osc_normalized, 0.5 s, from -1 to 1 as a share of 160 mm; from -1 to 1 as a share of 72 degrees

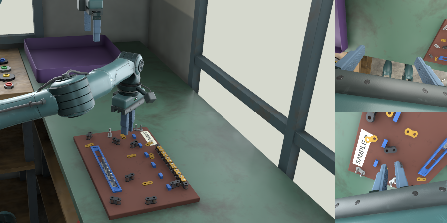R 531 -122 63, -1 -1 -100, -77 -64 1, 17. L 507 202 267, 0 0 -100, 0 -100 0, 110. Base. Camera 127 -1281 727, 38 82 -44, 92 -39 7

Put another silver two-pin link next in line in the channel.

[0.354, 0.357, -0.049, -0.005, -0.006, 0.319, 0.69, 0.000, 0.000, 0.000, 0.000, 0.000, 0.000, -1.00, 0.000, 0.000, 0.000]
